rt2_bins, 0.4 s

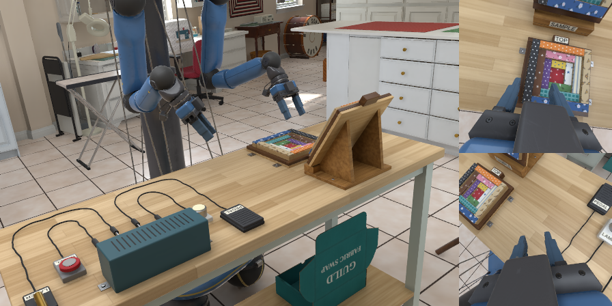R 388 -210 155, 47 32 -82, 56 -83 0, 37. L 427 208 113, 54 -13 -83, -23 -97 0, 60. Camera 1307 -1098 585, -64 68 -36, 74 66 -8

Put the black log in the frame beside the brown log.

0 128 128 128 128 128 128 154 77 129 150 128 128 128 91
